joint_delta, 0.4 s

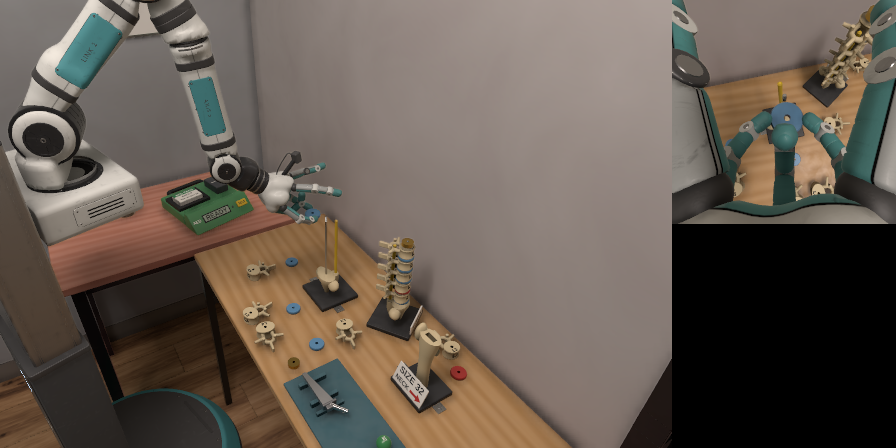R joints 29 34 138 -1 -44 144, 516 -251 299, 69 -38 -62, -72 -29 -63, 95, tips 0 -115 132, 103 -33 136, 18 24 148, 13 -17 94, -21 -7 147. Torso joints 872. Base. Camera -193 -1020 963, 60 57 -56, 70 -72 1

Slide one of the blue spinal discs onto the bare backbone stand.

R490526445523527480497t500501500i500500500m497497498r500500500l505503498
